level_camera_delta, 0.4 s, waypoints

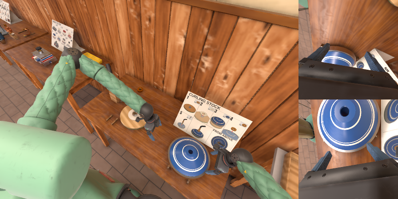R 347 878 267, -34 92 19, 48 0 88, 110. L 43 877 465, 32 94 -14, 40 0 92, 110. Base. Camera 1015, -1 76 65, 100 1 0

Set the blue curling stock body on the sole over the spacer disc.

R526541481502515503500 L578534467497523495500 B500500500
